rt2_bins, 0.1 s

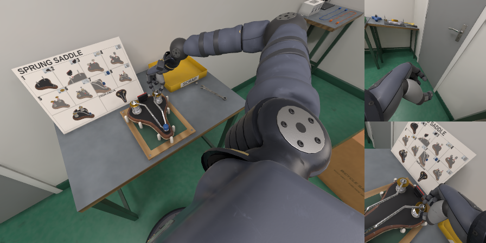R 533 -393 928, -6 16 -99, 98 22 -3, 11, tips 15 28 124, 15 65 126, 6 44 75, -10 40 66, -21 39 59. L 535 302 931, 68 -31 -67, -41 -91 0, 19, tips 15 -23 125, 15 -70 125, 7 -44 74, -10 -41 66, -21 -39 60. Base. Head -50 53. Camera 97 -57 1412, 38 -46 -80, -77 -64 0

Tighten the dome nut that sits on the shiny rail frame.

0 128 128 128 135 130 141 225 128 128 128 128 128 128 128 128 128 128 128 128 128 128 128 128 128 128 128 128 128 203 128 128 128 128 128 128 128 128 128 128 128 128 128 128 128 128 128 128 128 128
